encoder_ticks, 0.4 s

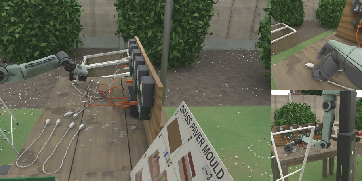R joints 4 0 101 25 -61 10, 597 90 28, 7 51 -86, 99 -13 0, 14, tips 22 33 128, 23 79 130, 8 53 89, -14 48 80. Torso joints 659. Base. Camera -85 -1376 613, 58 72 -38, 79 -62 3
2095,2044,3203,2335,1353,2157,14,22,33,128,23,79,130,8,53,89,-14,48,80,659,0,0,2048

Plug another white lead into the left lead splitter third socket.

2058,2021,3165,2322,1453,2164,6,22,34,128,23,77,130,7,52,90,-14,49,80,659,0,0,2048
